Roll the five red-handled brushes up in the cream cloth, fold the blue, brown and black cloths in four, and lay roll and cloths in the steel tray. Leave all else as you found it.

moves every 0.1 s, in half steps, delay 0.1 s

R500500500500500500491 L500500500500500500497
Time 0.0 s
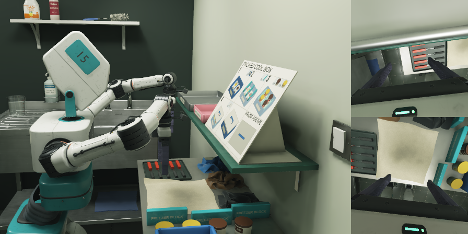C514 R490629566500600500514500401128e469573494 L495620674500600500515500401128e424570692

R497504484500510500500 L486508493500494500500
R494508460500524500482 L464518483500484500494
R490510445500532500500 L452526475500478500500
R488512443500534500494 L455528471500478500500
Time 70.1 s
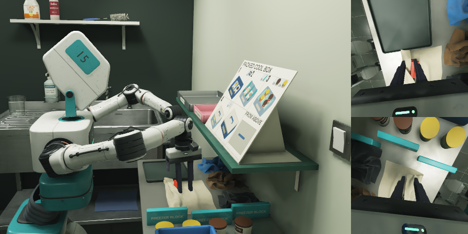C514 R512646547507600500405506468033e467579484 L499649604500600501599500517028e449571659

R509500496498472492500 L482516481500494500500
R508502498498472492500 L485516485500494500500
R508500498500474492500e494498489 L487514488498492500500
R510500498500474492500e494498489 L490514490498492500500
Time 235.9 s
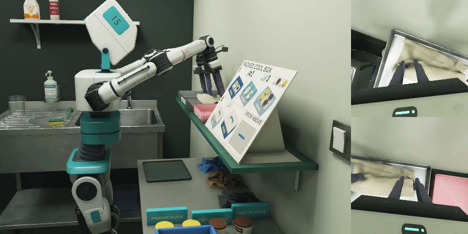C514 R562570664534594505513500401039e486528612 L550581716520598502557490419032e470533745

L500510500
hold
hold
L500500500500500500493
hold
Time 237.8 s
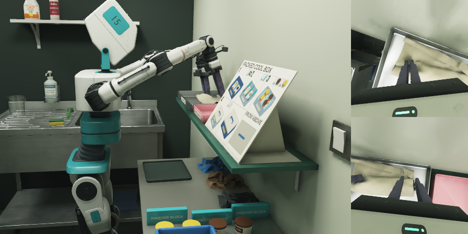C514 R562570664534594505513500401039e486528612 L550584716521598503557490419007e470534746

hold
hold
hold
hold
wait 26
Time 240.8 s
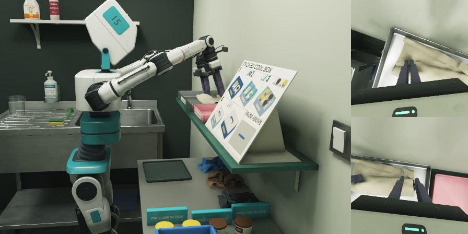C514 R562570664534594505513500401039e486528612 L550584716521598503557490419007e470534746

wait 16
L500500500500500500495
hold
hold
hold
hold
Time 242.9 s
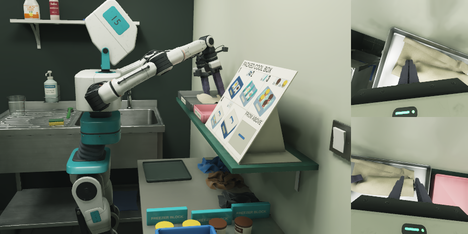C514 R562570664534594505513500401039e486528612 L550584716521598503557490419001e470534746

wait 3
L498474500502512500500
L494450501504524501500
L488444501505526503500
L486454501505524505500
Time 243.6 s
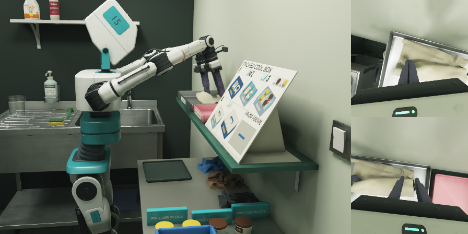C514 R562570664534594505513500401039e486528612 L549577716520598502548492412001e469532744

L482462502505522505500
L478468503505520505500
L474472501503518504500
L469476500503516504500e482480514
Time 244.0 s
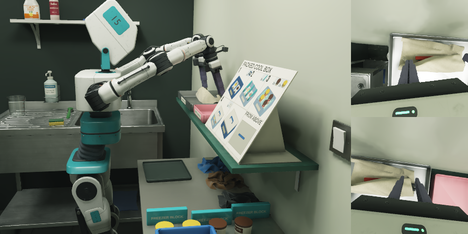C514 R562570664534594505513500401039e486528612 L545569716517599502533496406001e468529742

L471480500503514504500
L478486501503512504500
L488494501500508502500
hold
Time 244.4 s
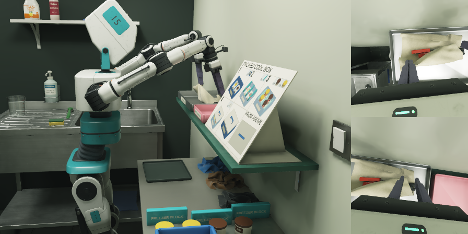C514 R562570664534594505513500401039e486528612 L539565716515599502523498403001e465525745

hold
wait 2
L500500500
hold
R500508508498500502500
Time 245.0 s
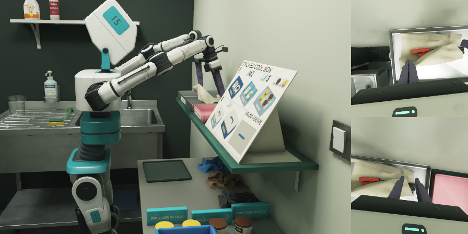C514 R562570664534594505513500401039e486528612 L539565716515599502523498403001e465525745

R500522518499500504497
R499532525499500506500
R501534522499500506500
R501532514499500504500
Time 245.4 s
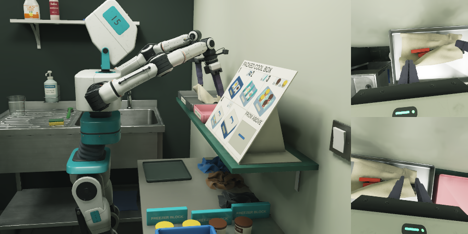C514 R562574667531595504513500401036e486531617 L539565716515599502523498403001e465525745

R499530506
R500526500
R500524498
R500520498
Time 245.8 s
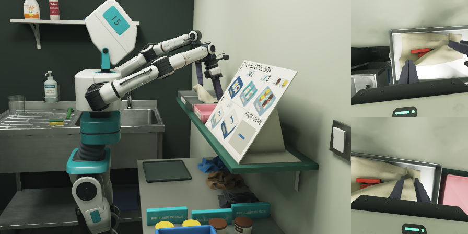C514 R562581669529596503513500401036e488534617 L539565716515599502523498403001e465525745

R498514500
R498510500
hold
hold
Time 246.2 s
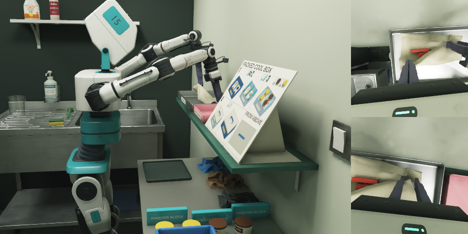C514 R561584669529596503513500401036e488535616 L539565716515599502523498403001e465525745

R500500500500500500493
hold
hold
R500500500500500500504
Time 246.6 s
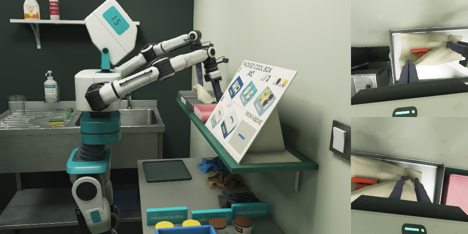C514 R561584669529596503513500401036e488535616 L539565716515599502523498403001e465525745

hold
L500500500
R500500500500500500493
L502502498
R500500502500500500490 L502504498
R500500502500500500490 L502504498
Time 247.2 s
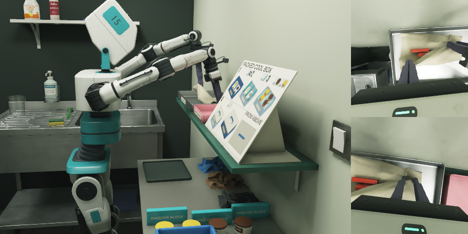C514 R561584669529596504513500401024e488535616 L539566716515599502523498403001e465525745

R500500502500500500490 L502504500
L502504500
R500500500500500500497
R500502500500500500495 L500502498
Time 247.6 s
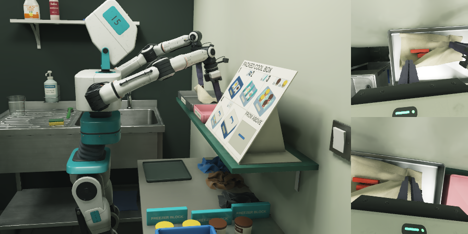C514 R561583669529596504513500401010e488535616 L540566716515599502523498403001e465526745

hold
hold
hold
L500500502
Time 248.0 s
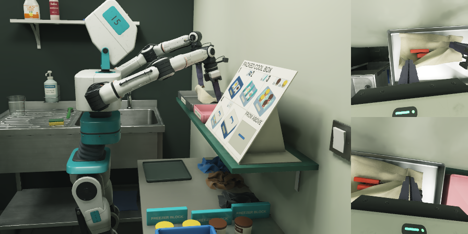C514 R561583670529596504513500401005e488535616 L540567715515599502523498403001e465526745

R502504498498500500490
hold
hold
hold
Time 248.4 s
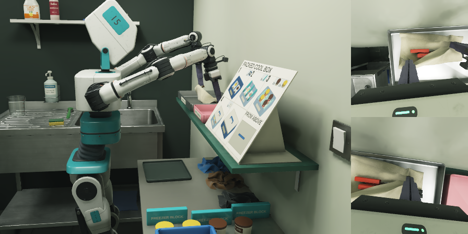C514 R561583670529596504513500401002e488534616 L540567716516599502523498403001e465526745

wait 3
R501496494 L502500502
R498482492 L504500501502502500500
R496470491500500500500
R492462491 L500498500500504500500
